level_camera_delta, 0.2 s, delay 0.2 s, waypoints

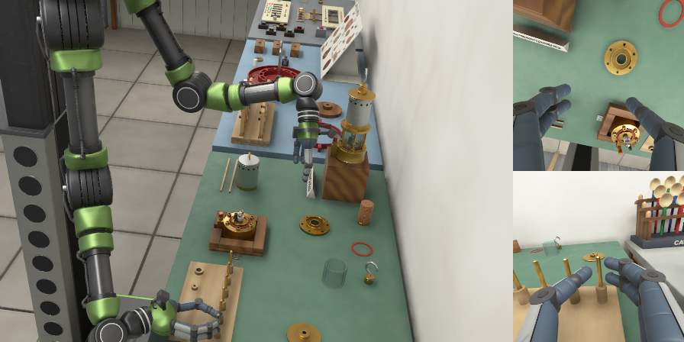R -21 995 915, 100 -1 -3, -3 0 -100, 16, tips 0 -17 146, 12 16 147, -12 16 146. L 203 880 1411, 0 100 0, 10 0 -99, 74, tips 0 46 145, 12 -45 147, -12 -45 146. Base. Camera 1901, 4 54 84, 100 -8 0

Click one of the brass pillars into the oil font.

R502497499500500500499t500500500i500500500m500500500 L500500500499500500500t500500500i500500500m500500500 B500500500
